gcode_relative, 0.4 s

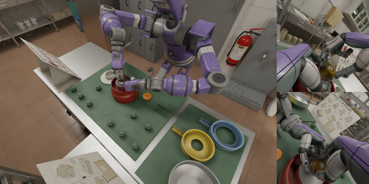R 532 -41 1044, -1 0 -100, 81 58 -1, 28, tips 15 26 124, 24 69 125, 6 69 125, -10 41 57. L 534 -35 1018, -20 -93 -29, -98 21 0, 26, tips 15 -18 124, 15 -74 126, 6 -45 64, -10 -43 57. Base. Camera 892 434 1585, -46 -44 -77, -66 75 -4

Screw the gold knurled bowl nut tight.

T1 G91 G1 X0.8 Y1.4 Z0.1 A0.0 B0.1 C-47.2 S13.1
T1 M100 (thumb) -0.2 -1.9 1.1
T1 M100 (index) 0.6 1.6 1.1
T1 M100 (middle) 0.1 1.2 0.2
T1 M100 (ring) 0.0 1.2 -1.1
T2 G91 G1 X0.0 Y0.0 Z0.0 A0.0 B0.0 C0.0 S10.5
T2 M100 (thumb) -0.1 1.0 0.0
T2 M100 (index) -0.1 -0.9 0.9
T2 M100 (middle) 0.0 0.0 -1.1
T2 M100 (ring) 0.0 0.0 -1.1
